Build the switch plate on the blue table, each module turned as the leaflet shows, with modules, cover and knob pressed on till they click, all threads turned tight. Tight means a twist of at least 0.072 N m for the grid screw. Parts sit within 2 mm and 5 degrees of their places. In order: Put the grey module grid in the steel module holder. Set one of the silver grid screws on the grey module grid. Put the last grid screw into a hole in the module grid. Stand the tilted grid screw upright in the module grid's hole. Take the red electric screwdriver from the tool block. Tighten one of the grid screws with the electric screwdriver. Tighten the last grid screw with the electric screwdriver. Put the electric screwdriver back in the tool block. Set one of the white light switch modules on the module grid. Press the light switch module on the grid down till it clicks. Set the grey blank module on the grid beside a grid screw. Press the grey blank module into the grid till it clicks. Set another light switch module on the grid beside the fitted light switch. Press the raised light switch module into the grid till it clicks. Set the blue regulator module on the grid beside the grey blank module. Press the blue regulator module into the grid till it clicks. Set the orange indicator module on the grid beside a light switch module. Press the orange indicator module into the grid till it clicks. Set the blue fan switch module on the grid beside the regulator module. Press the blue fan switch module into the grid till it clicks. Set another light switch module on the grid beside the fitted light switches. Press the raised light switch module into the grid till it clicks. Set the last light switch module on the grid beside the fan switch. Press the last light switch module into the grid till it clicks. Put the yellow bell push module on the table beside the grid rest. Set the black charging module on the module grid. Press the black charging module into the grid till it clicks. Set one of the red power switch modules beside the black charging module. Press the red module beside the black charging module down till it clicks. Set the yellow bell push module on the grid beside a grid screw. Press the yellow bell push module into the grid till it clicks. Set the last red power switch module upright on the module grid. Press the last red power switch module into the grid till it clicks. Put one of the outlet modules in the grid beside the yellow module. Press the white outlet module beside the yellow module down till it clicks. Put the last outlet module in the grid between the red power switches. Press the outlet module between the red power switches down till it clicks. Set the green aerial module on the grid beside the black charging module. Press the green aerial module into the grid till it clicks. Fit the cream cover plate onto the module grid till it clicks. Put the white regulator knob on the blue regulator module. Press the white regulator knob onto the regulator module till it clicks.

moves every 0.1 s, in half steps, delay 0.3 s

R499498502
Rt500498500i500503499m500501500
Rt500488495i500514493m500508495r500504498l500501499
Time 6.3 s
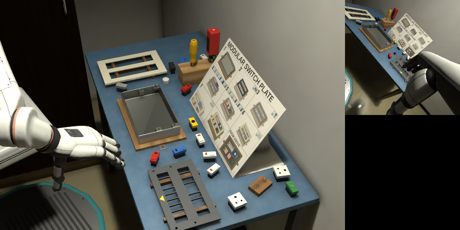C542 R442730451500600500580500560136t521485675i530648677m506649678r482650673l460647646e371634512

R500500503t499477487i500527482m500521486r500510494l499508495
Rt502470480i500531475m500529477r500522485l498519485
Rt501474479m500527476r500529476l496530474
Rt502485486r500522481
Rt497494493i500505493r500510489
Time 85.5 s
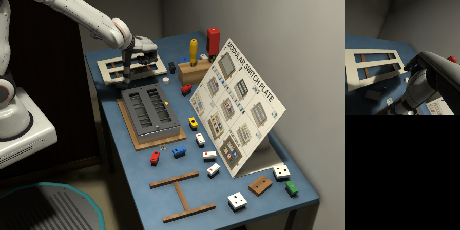C542 R468764611502600504552495585085t521493676i521637678m509562606r486557594l470555585e382634544

R498488499500492500500t500506500i500495500
R497492498500486500500t500506500i500495500
R496494499499484502500t500506500i500495500
R496494499499482502500t500505500i500494500
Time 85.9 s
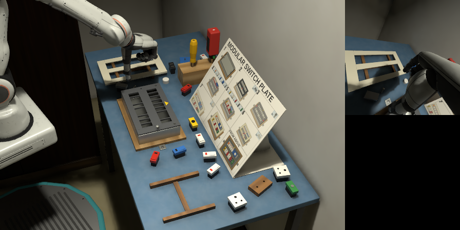C542 R468761611502600504549495587076t522499677i521631678m509562606r486557594l470555585e381634543

R497494500500482500500t500505500i500494500
R496496499500482500500t500505500i500494500
R496502499499480502500t500505500i500494500
R497506500499476502500t500505500i500495500
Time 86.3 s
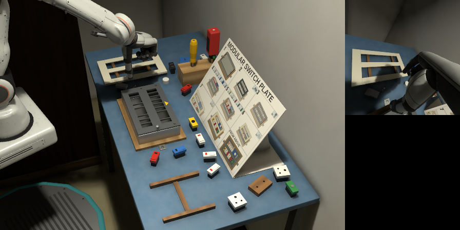C542 R467760611502600504537496593065t522506677i521624678m509562606r486557594l470555585e383634543

R496510499499474502500t500505500i500495500
R496510499500474500500t500505500i500495500
R496510499500474500500t500505500i500495500
R496510502499474502500t500505500i500495500
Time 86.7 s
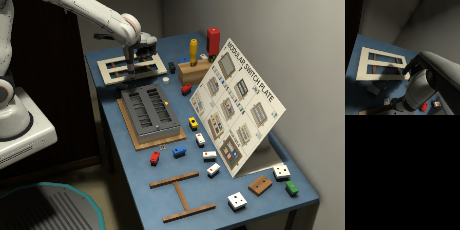C542 R466761612501600503520497598056t522512676i522617678m509562606r486557594l470555585e388636544

R494512501499476502500t500505500i500495500
R496510499499474502500t500504500i500495500
R496510499500474500500t500504500i500495500
R496510499499476502500t500504500i500495500
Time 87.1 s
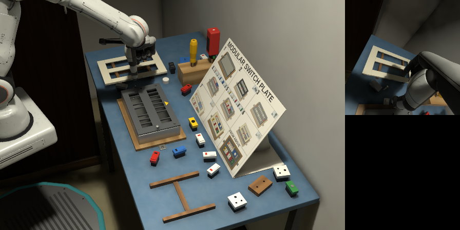C542 R465764612500600502500498600047t522518676i522611678m509562606r486557594l470555585e394638546

R496510499499476502500t500504500i500495500
R496510499500474500500t500505500i500495500
R494510501500474500500t500505500i500495500
R494510501499474502500t500505500i500495500
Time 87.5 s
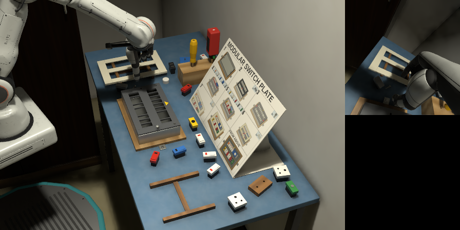C542 R464766612500600502481498598039t522523676i522605678m509562605r486557594l470555585e399641549

R494510501499474502500t500505500i500495500
R494512501499474502500t499505500i499495500
R494512501500474500500t500504500i499495500
R496510499500476500500t500504500i499495500
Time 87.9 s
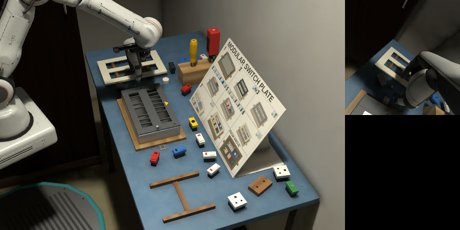C542 R464769612499600501461498592031t522529677i522599678m509562605r486557594l470555585e404645551

R496508499497476500500t500504500i500494500
R496508499497476500500t500504500i500494500
R494510501500476500500t500504500i500494500
R494510501500476500500t500504500i500494500
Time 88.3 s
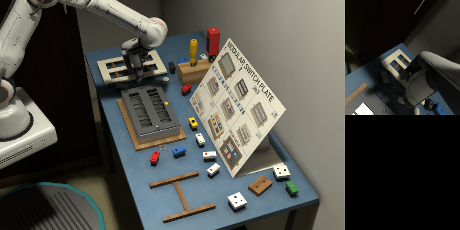C542 R463772612499600501444499583023t521534677i521594678m509562605r486557594l470555585e409648554

R496510499498476499500t500505500i501494500
R496510499498478499500t500505500i501494500
R496508499500484500500t500505500i501494500
R497504500500490500500t500505500i500494500
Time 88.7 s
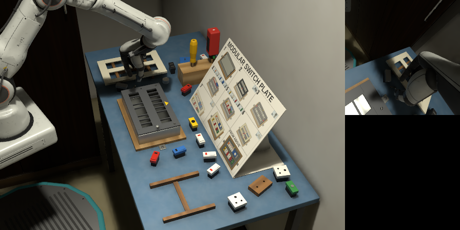C542 R462774613500600500429500571014t521538677i522587679m509562605r486557594l470555585e412651557

R496502499499492502500t500505500i501494500
R496502499499492502500t500505500i501494500
R498502499500492500500t500505500i501494500
R498502499500492500500t500505500
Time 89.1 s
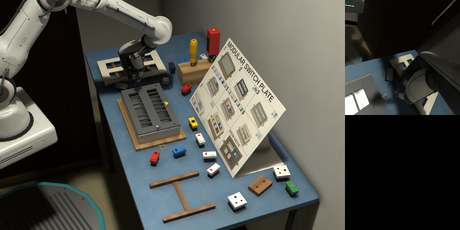C542 R461775613500600500423500564005t522545677i523579679m509562605r486557594l470555585e413653559

Rt500505500
R498500499498498499500t500505500
R498498499t500505500
Rt500505500
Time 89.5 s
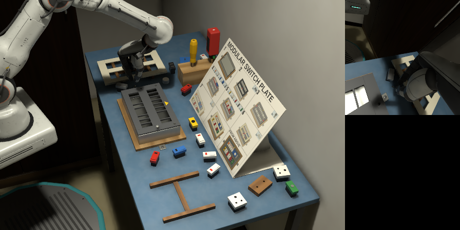C542 R461776613499600500420500559000t522551677i524574679m509562605r486557594l470555585e414655560

R498500499502502501500t500505500
R500510500505516506500t500502499i500498499
R500522500509528511500t500505498i501494498m500500497r500500497l500501498
R500526500507520510500t500504498i501495498m500500496r500500496l500501497
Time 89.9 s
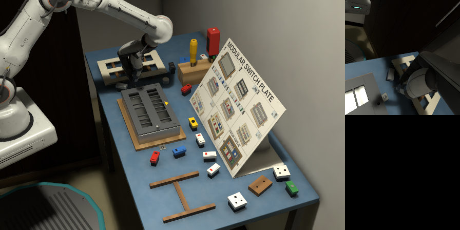C542 R461776613499600499420500559000t522556677i524574679m509562606r486557594l470555585e414654560

R498526499t500504499m500500495r500500496l501500496
R498522499501502498500i500496499m500500495r500500496l501501496
R498518499r500501497
R498512499m500500497r500501497l500501498
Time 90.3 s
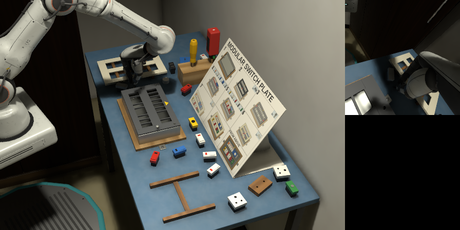C542 R461782614493600504428492569000t522556676i524574678m509562602r486557591l470556582e418657559

R498508499r499501498
hold
R498500499i501497499
Rr500501499
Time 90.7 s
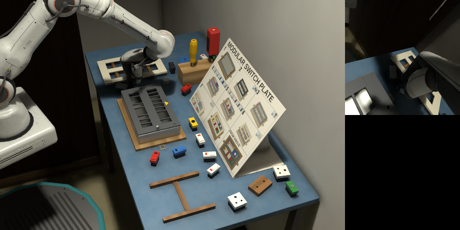C542 R461785614494600504429493570000t522556677i523573678m509562597r486558587l470557578e419658559

hold
Rt500503499
hold
R498500499502500501500
R501500496504502505500
R504500495504504508500t500505498i500496498
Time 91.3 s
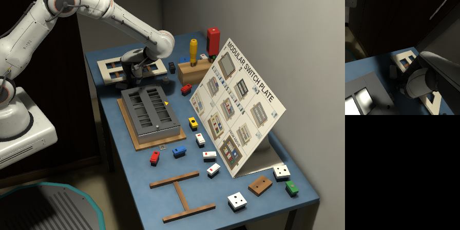C542 R461785614494600504429493570000t522556677i524574678m509562597r486558586l470557578e419658559

R504502498503502507500t500503499i500497499m500500499l501500499
R504502501502502504500
R506500502500504500500t500503499i501496499
R508500503501508498500t500504498i502494498m500501498r500501498l500501499
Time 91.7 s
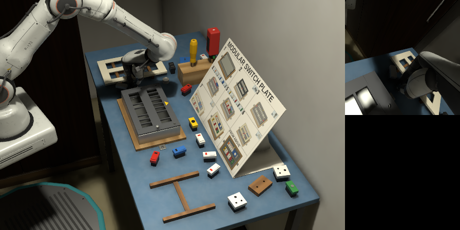C542 R461785613490599506430488571000t522557676i523574678m509562597r486558586l470557578e421660558

R509500504501510498500i501494498m500501497r500501497l500501498
R510500503500510500500t500503499m500501497l500501497
R512500501500514500500r499501498
R516498499501518498500t500501500i500498499r499500500l501500500
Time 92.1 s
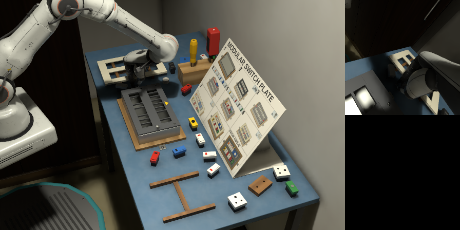C542 R463785614490599507434488574000t522558675i525571678m509563595r486559584l469558577e421660558

R516500499501518498500t501502500i501495498m500499502r500500501l501499502
R516500499501518498500t501503500i501495499
R516500499501514498500t501504500m500500501l500500501
R516500499501512498500t501504499i501491497m500500499r500500499l500500499
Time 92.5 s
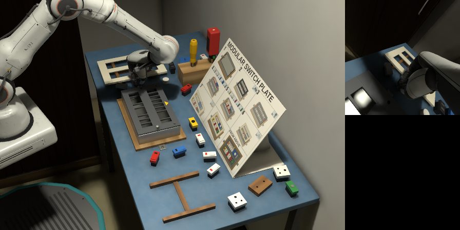C542 R466785615491599508443488582000t521558675i524574678m509563593r485559583l470558576e421660557

R514500498501510498500t501505499i501490497m500501498r500501498l500501498
R514502498500510500500t500502499i500494498
R514502498500510500500t500501499i500496499m500500501r500500501l501500501
R514502498501510498500i501494498
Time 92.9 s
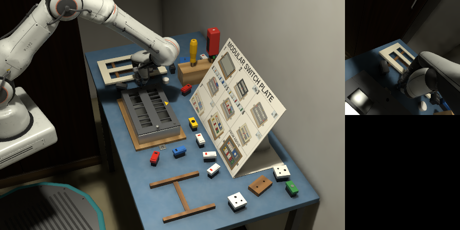C542 R470785615492599509452488587000t521558676i524574679m509563594r486559583l469558575e421659555

R514500498501508498500i501495498m500499502r500499502l501499502
R517500497t501503499i502493498m500500502r500499502
R517500497501502498500t501502499i501498499
R516500499501504498500l500500501
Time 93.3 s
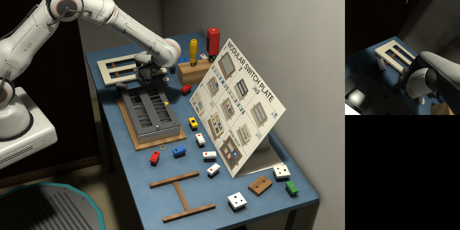C542 R473785615492599509458488590000t521556676i524573678m509563595r486559584l470558576e422660554

R516500499t500501499
R516500499498502499500t500504499i500496498m500500499r499500499
R517500497498500499500m500500498r499501498l501501498
R517500497501496498500i500495499m500500497r500501497
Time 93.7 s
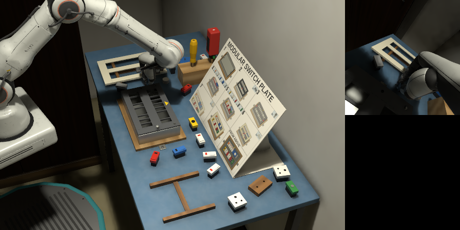C542 R477785615493599510460488591000t522557675i524573678m509563596r486559586l469557578e423661554

R517498497501494498500
R517500497500494500500t500502500
R518500496500494500500i501493498
R518500496500494500500t501505499i502492497l500500499
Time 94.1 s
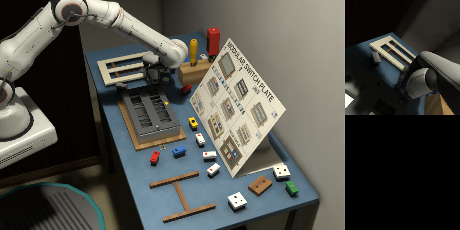C542 R481785614493599510458488590000t521558675i524573678m509563593r486559583l470558576e425664554

R517500497500492500500m500500499r499501499
R515502496500490500500i501494498
R515502496500490500500r499501499
R518500496500490500500i500493498m500501499
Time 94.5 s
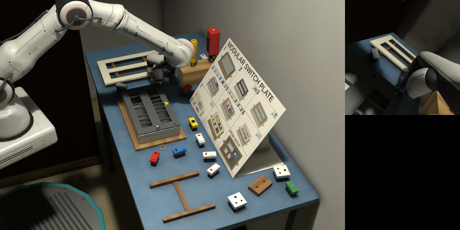C542 R485785614492599509454488588000t521557676i524573678m509563593r486560583l469558575e428668555

R516500495500488500500r500500499
R515500496500490500500
R508502499500494500500i501494498
hold
